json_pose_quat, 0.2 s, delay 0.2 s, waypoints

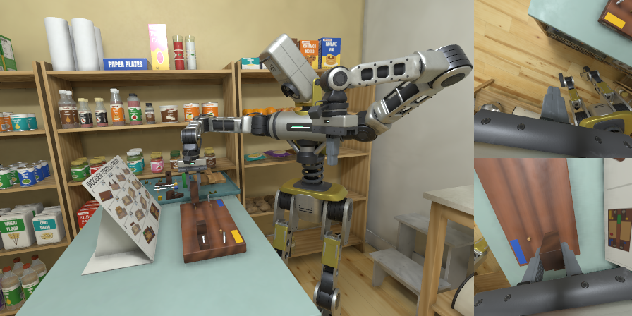R 390 -340 127, 0 0 -100, 77 -64 0, 30. L 380 200 288, 0 0 -100, -48 -88 0, 0. Base. Camera 1051 383 439, -78 -59 -20, -59 80 -4
{"right": {"position": [0.390, -0.340, 0.127], "rotation": [0.000, -0.904, -0.426, 0.003], "gripper": 0.030}, "left": {"position": [0.380, 0.200, 0.288], "rotation": [0.001, -0.969, 0.245, 0.000], "gripper": 0.000}, "base": [0.000, 0.000, 0.000]}

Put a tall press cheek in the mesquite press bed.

{"right": {"position": [0.390, -0.340, 0.118], "rotation": [0.000, -0.905, -0.425, 0.003], "gripper": 0.020}, "left": {"position": [0.380, 0.200, 0.287], "rotation": [0.002, -0.969, 0.248, 0.001]}, "base": [0.000, 0.000, 0.001]}
